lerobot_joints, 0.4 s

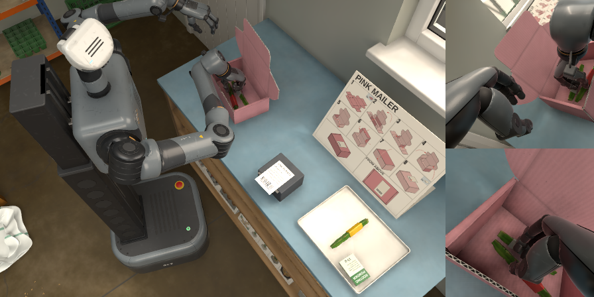R joints 69 2 -81 81 41 -81 85, 473 225 34, -18 -4 -98, 97 18 -19, 15, tips 17 30 123, 25 64 124, 6 59 122, -13 41 60. L joints -42 65 47 142 81 -55 -4, 421 384 224, 25 1 -97, -88 42 -22, 38, tips 17 -20 123, 26 -74 125, 6 -74 124, -13 -40 67. Torso joints 566. Base. Camera 279 -788 1288, 6 51 -86, 97 -24 -7
{"right_j1.pos": 69.4, "right_j2.pos": 2.1, "right_j3.pos": -80.5, "right_j4.pos": 81.3, "right_j5.pos": 40.6, "right_j6.pos": -81.0, "right_j7.pos": 85.2, "right_grip.pos": 16, "right_thumb_x.pos": 17.2, "right_thumb_y.pos": 29.8, "right_thumb_z.pos": 123.4, "right_index_x.pos": 25.1, "right_index_y.pos": 64.5, "right_index_z.pos": 124.3, "right_middle_x.pos": 5.6, "right_middle_y.pos": 58.7, "right_middle_z.pos": 121.6, "right_ring_x.pos": -13.4, "right_ring_y.pos": 41.5, "right_ring_z.pos": 60.0, "left_j1.pos": -42.3, "left_j2.pos": 64.5, "left_j3.pos": 46.7, "left_j4.pos": 141.8, "left_j5.pos": 81.1, "left_j6.pos": -54.7, "left_j7.pos": -4.1, "left_grip.pos": 39, "left_thumb_x.pos": 16.7, "left_thumb_y.pos": -19.7, "left_thumb_z.pos": 123.3, "left_index_x.pos": 26.0, "left_index_y.pos": -73.9, "left_index_z.pos": 124.8, "left_middle_x.pos": 5.6, "left_middle_y.pos": -73.7, "left_middle_z.pos": 124.2, "left_ring_x.pos": -13.1, "left_ring_y.pos": -40.3, "left_ring_z.pos": 66.6, "t1.pos": 566.3, "forward.pos": 0.0, "left.pos": 0.0, "turn_left.pos": 0.0}

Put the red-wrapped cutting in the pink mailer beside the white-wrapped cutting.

{"right_j1.pos": 71.7, "right_j2.pos": 4.2, "right_j3.pos": -75.5, "right_j4.pos": 86.4, "right_j5.pos": 43.1, "right_j6.pos": -86.8, "right_j7.pos": 84.2, "right_grip.pos": 26, "right_thumb_x.pos": 16.9, "right_thumb_y.pos": 29.7, "right_thumb_z.pos": 123.4, "right_index_x.pos": 25.1, "right_index_y.pos": 68.2, "right_index_z.pos": 124.8, "right_middle_x.pos": 5.6, "right_middle_y.pos": 72.3, "right_middle_z.pos": 125.9, "right_ring_x.pos": -13.4, "right_ring_y.pos": 40.5, "right_ring_z.pos": 65.3, "left_j1.pos": -42.4, "left_j2.pos": 64.3, "left_j3.pos": 47.0, "left_j4.pos": 142.0, "left_j5.pos": 81.1, "left_j6.pos": -54.8, "left_j7.pos": -4.1, "left_grip.pos": 40, "left_thumb_x.pos": 16.3, "left_thumb_y.pos": -19.8, "left_thumb_z.pos": 123.2, "left_index_x.pos": 26.0, "left_index_y.pos": -73.8, "left_index_z.pos": 125.3, "left_middle_x.pos": 5.6, "left_middle_y.pos": -74.3, "left_middle_z.pos": 124.4, "left_ring_x.pos": -13.1, "left_ring_y.pos": -40.3, "left_ring_z.pos": 66.7, "t1.pos": 566.1, "forward.pos": 0.0, "left.pos": 0.0, "turn_left.pos": 0.0}
